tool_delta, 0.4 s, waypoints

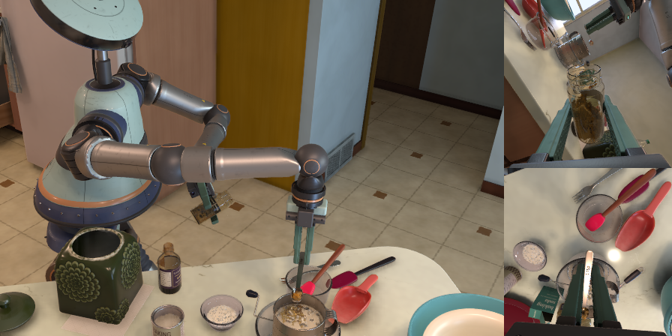R 135 809 1015, -1 100 -10, 99 0 -16, 10. L -74 861 1254, 24 9 -97, -33 -93 -16, 44. Camera 982, 2 50 86, 100 -4 0

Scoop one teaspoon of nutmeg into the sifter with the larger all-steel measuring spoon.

R494501483484521506490 L500500500500500500490
